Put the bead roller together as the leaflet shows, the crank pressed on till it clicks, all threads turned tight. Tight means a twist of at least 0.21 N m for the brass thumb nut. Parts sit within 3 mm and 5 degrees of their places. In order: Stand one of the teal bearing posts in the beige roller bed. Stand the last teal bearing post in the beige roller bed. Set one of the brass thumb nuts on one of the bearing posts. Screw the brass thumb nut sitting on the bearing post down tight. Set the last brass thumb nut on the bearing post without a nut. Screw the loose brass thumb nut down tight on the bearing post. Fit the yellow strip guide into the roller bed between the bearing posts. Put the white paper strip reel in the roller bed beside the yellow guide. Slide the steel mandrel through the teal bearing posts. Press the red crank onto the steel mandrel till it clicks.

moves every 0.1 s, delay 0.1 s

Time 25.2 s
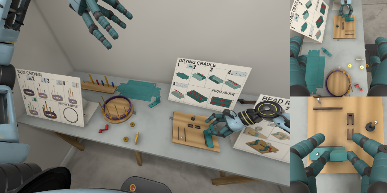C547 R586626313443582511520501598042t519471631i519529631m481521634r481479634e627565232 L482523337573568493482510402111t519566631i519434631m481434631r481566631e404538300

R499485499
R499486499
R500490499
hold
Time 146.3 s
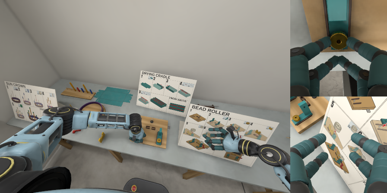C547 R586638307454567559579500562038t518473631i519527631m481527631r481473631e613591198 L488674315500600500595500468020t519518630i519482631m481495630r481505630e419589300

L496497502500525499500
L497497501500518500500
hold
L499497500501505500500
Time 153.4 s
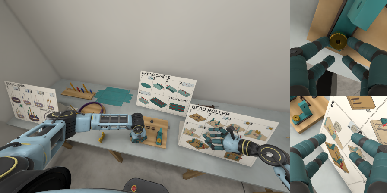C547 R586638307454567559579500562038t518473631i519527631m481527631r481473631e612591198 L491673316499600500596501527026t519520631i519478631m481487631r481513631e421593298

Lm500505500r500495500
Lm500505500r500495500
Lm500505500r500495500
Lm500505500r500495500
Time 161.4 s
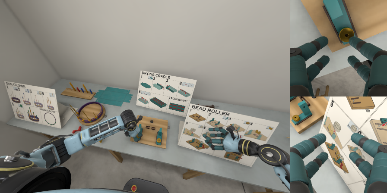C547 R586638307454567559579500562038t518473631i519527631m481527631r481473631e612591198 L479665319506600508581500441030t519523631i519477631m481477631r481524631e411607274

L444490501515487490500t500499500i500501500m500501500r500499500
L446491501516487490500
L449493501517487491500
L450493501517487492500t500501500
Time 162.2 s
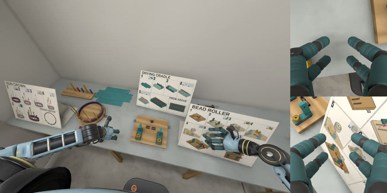C547 R587638307454567559579500562038t518473631i519527631m481527631r481473631e613591199 L449660321518587546594499466028t519522631i519478631m481478631r481522631e383582253

L457497499513490497500e526532406
L449499499513489499500e528521417
L448502499513489500500e526511436
L459509499511491500500e527512453
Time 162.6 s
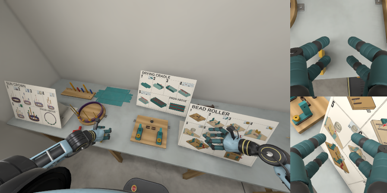C547 R587638307454567559579500562038t518473631i519527631m481527631r481473631e613591199 L435659322516579559597498475028t519522631i519478631m481478631r481522631e389589228

L473516499508493500500e528518467
L487516499e523518479
hold
hold
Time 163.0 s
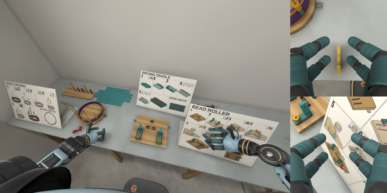C547 R587638307454567559579500562038t518473631i519527631m481527631r481473631e613590199 L428663322513575565598500481028t519522631i519478631m481478631r481522631e395593220

hold
hold
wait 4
L500501500
hold
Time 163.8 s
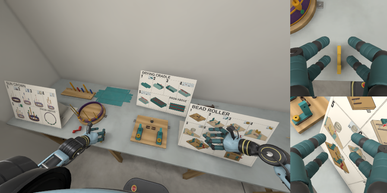C547 R587638307454567559579500562038t518473631i519527631m481527631r481473631e613590199 L428664322512574566598500481028t519522631i519478631m481478631r481522631e397594219

hold
hold
L500505500
L500511500e509508498
L500515500
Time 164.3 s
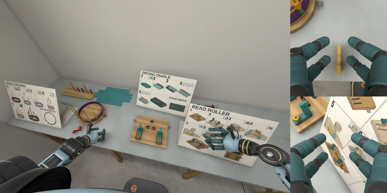C547 R587638307454567559579500562038t518473631i519527631m481527631r481473631e613590199 L428665322512575566598500481028t519522631i519478631m481478631r481522631e398595219

L501516500
L501517499500499500500
L500517499e512511499
L500515499e512510498
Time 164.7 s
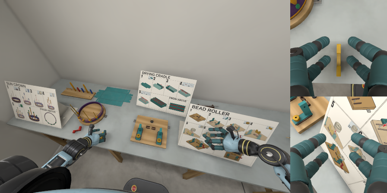C547 R587638307454567559579500562038t518473631i519527631m481527631r481473631e613591199 L428670322512574566598500482028t519522631i519478631m481478631r481522631e401599219

L500511499e510508498
L500507499e507505499
Le504503499
hold
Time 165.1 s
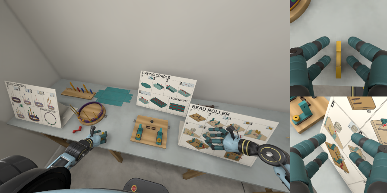C547 R587638307454567559579500562038t518473631i519527631m481527631r481473631e613591199 L428674322512574566598500482028t519522631i519478631m481478631r481522631e404601219

L500500500
hold
hold
Lm500506502r500494502
hold
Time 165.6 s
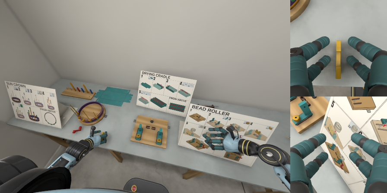C547 R587638307454567559579500562038t518473631i519527631m481527631r481473631e613591199 L428674322512574566598500482028t519522631i519478631m481479631r481522631e404601219

Lm500507501r500493501
Lm500509499r500491499
Lm500509499r500491499
Lm500507499
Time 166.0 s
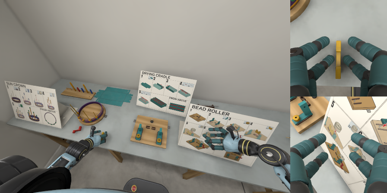C547 R587638307454567559579500562038t518473631i519527631m481527631r481473631e613591199 L428674322512574566598500482028t519522631i519478631m481486632r481514632e404601219

hold
Lm500505499r500495499
Lm500507498r500492498
Lm500509496r500490496
Lm500511495r500489495
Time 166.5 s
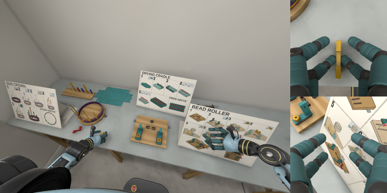C547 R587638307454567559579500562038t518473631i519527631m481527631r481473631e613591199 L428674322512574566598500482028t519522631i519478631m481490632r481510632e404601219

Lm500513494r500488494
Lm500514494
hold
R503497495 L500494499
R508491488 L500484499e502498493
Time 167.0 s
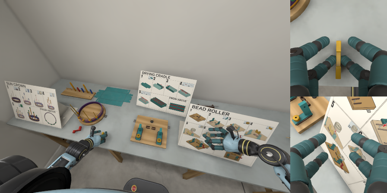C547 R587638307454567559579500562038t518473631i519527631m481527631r481473631e613590199 L429674322512574566598500482028t519522631i519478631m481490632r481510632e404601219

R516484479 L508474501500504500500e505499491
R522477469 L520467503500509500500e502499496
R528473462 L534464505500516500500e491496507
R531469457499499500500 L545464508501522500500
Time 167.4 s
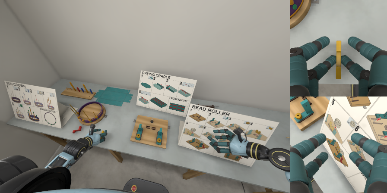C547 R592633300454567559579500562038t518473631i519527631m481527631r481473631e610587190 L432666323515575565597500477028t519522631i519478631m481491632r481510632e404600218

R532469457e476500469 L551465509501527500500
R529470459e473508476 L555467510500530499500
R525475465e475512483 L556467510500533499500
R520480471e479514491 L557468510499535499500
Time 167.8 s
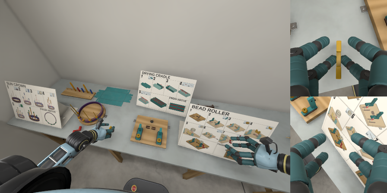C547 R602623287454567559579500562038t518473631i519527631m481527631r481473631e602589182 L449655326533574558587501450028t519522631i519478631m481491632r481510632e395598230

R515486480e485512496 L557468510500537500500
R509492488 L556468510500538500500e487489570
R504496495 L556469510500538500500e499495569
L555469511499538499500e511502567
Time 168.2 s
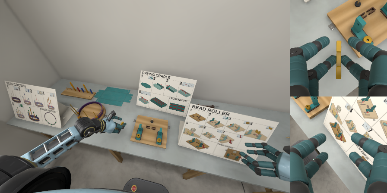C547 R607619280454567558578500562038t518473631i519527631m481527631r481473631e598592180 L469645329553574541560501420028t519522631i519478631m481491632r481510632e390595252

L556468511499537499500
L556468511499536499500
L558467511500535499500
L559467510500534499500
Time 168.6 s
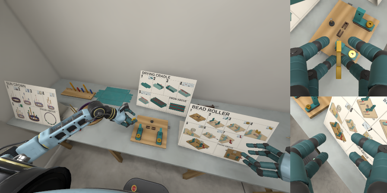C547 R607618280454567558578500562038t518473631i519527631m481527631r481473631e598592180 L487635332564575516524500403028t519522631i519478631m481491632r481510632e399599271

L557468509500531499500
L552470508500526500500
L544474507501520500500
L536479505501515500500
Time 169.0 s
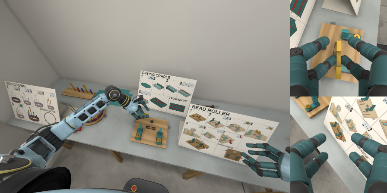C547 R607618280454567558578500562038t518473631i519527631m481527631r481473631e598592180 L503627334567574496494499400028t519522631i519478631m481491632r481510632e411600285

L525485503501510500500
L514491501
hold
hold
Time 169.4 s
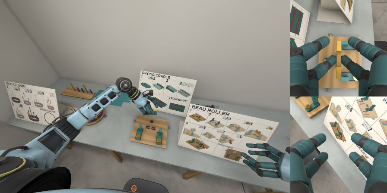C547 R607618280454567558578500562038t518473631i519527631m481527631r481473631e598592180 L513621336565575487480500402028t519522631i519478631m481491632r481510632e421599293

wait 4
L498499499
hold
hold
hold
R499500499
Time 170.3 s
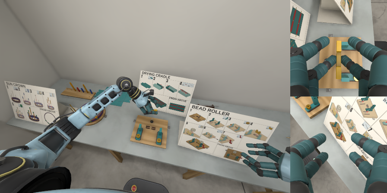C547 R607618280454567558578500562038t518473631i519527631m481527631r481473631e598592180 L513621336565575487480500402028t519522631i519478631m481491632r481510632e422599294

R499503499e500504500 L499503500e502506499
R499509499e500510500 L499510500e502512499
R499517499e500519500 L499518499e502520499
R499525499e499525500 L499525499e501525499
R499533499e499528500 L499532499e500528498
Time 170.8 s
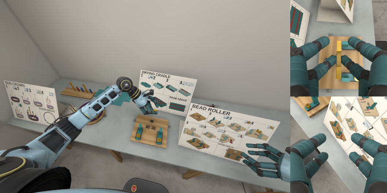C547 R607619280454567558578500562038t518473631i519527631m481527631r481473631e598593180 L513621336565575487480500402028t519522631i519478631m481491632r481510632e422601293

R499532499e499528500 L499532499e500528499
R499530499e500527500 L499530499e500528499
R499527499e500527500 L499527499e500527500
R499525499e501527500 L499525499e500527501
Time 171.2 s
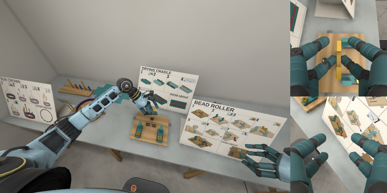C547 R607620280454567558578500562038t518473631i519527631m481527631r481473631e597593180 L513623336565575487480500402028t519522631i519478631m481491632r481510632e422601293

R499526499e501528500 L499526499e500528501
R499527500e501529500 L499528499e500529500
R499528500e500529500 L499528499e501529500
R499528500e500528500 L499528499e501528500
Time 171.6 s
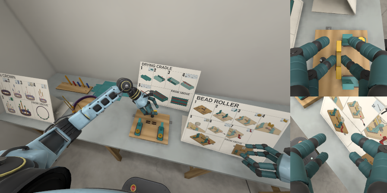C547 R607620280454567558578500562038t518473631i519527631m481527631r481473631e598593180 L513622336565575487480500402028t519522631i519478631m481491632r481510632e422601293

R499526499e500527500 L499526500e501527501
R499524499e500527500 L499524500e500526501
R499519499e501526500 L499519499e500525502
R499512499e501518500 L499512499e500518502
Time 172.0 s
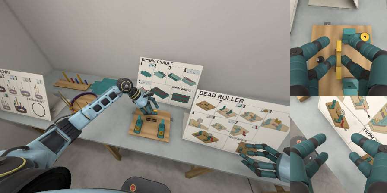C547 R607620280454567558578500562038t518473631i519527631m481527631r481473631e598593180 L513622336565575487480500402028t519522631i519478631m481491632r481510632e422601293

hold
hold
hold
L500512500
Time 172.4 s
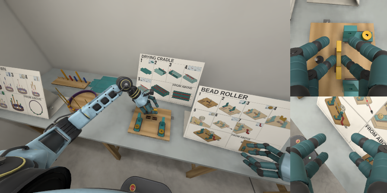C547 R607618280454567558578500562038t518473631i519527631m481527631r481473631e598592180 L513620336565575487480500402028t519522631i519478631m481491632r481510632e422599293

L502522501499500499500
L502529501
L500528501
L499520500500500500500
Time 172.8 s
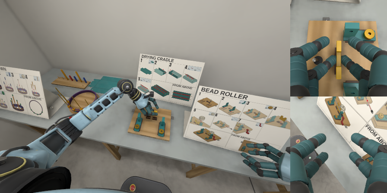C547 R607618280454567558578500562038t518473631i519527631m481527631r481473631e598592180 L514627336566574486480499402028t519522631i519478631m481491632r481510632e423601292

hold
L499504499
hold
hold
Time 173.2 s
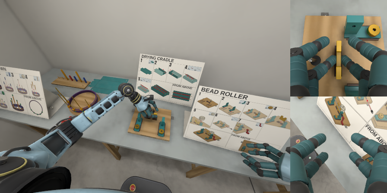C547 R607618280454567558578500562038t518473631i519527631m481527631r481473631e598592180 L513631336566574486480499402028t519522631i519478631m481491632r481510632e423602291

hold
L500503500501500504500
L500505500501500507500
L500505500
L500504499
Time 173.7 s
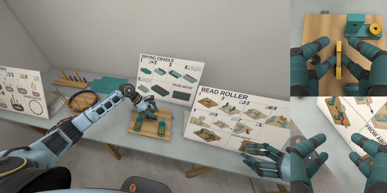C547 R607618280454567558578500562038t518473631i519527631m481527631r481473631e598592180 L514632337562577486480499402028t519522631i519478631m481491632r481510632e424601292

L500503499
hold
L499501499
hold
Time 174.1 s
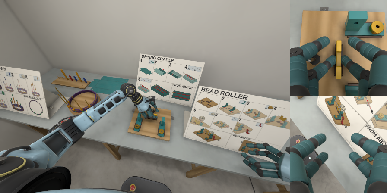C547 R607618280454567558578500562038t518473631i519527631m481527631r481473631e598592180 L514633336561578486480499402028t519522631i519478631m481491632r481510632e424601293

hold
L500500499
L499500500500499498500
L498500500499499496500
L497501500499500495500
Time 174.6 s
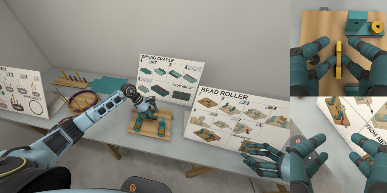C547 R607618280454567558578500562038t518473631i519527631m481527631r481473631e598592180 L514634336562578487480499402028t519522631i519478631m481491632r481510632e424601292

L498501499499500496500
L498502499500500497500
L499502499
hold
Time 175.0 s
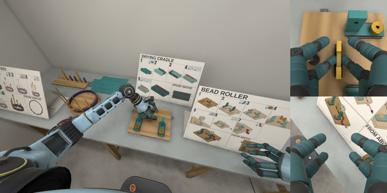C547 R607618280454567558578500562038t518473631i519527631m481527631r481473631e598592180 L513634336565575486480499402028t519522631i519478631m481491632r481510632e423602291

hold
hold
L499501499
L499503499
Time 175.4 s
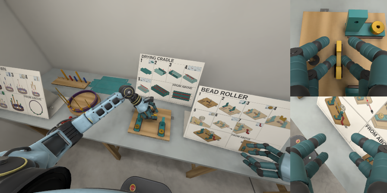C547 R607618280454567558578500562038t518473631i519527631m481527631r481473631e598592180 L513634336565574486480499402028t519522631i519478631m481491632r481510632e423602291

L499504499
L499504499
L499503499
hold
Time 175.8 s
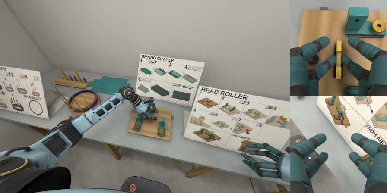C547 R607618280454567558578500562038t518473631i519527631m481527631r481473631e598592180 L513636336565574486480499402028t519522631i519478631m481491632r481510632e423602290

hold
R499489500 Lm500501500r500499500
R499478500
R499466500 L499500500t500501500i500499500m500499500r500501500
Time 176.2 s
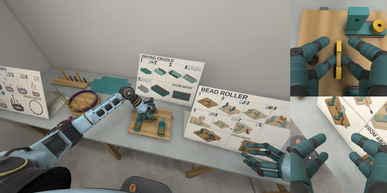C547 R607617280454567558578500562038t518473631i519527631m481527631r481473631e598592180 L513636337565574486480499402028t519522631i519478631m481490632r481510632e423603291

R499460500 Lt500504500i500496500m500497500r500503500
R499461499 L499499500t500506500i500494500m500495499r500505499
R499466499 L499496499t500516500i500484500m500474498r500526498
R499478499 L499487499t500520500i500480500m500469499r500530499
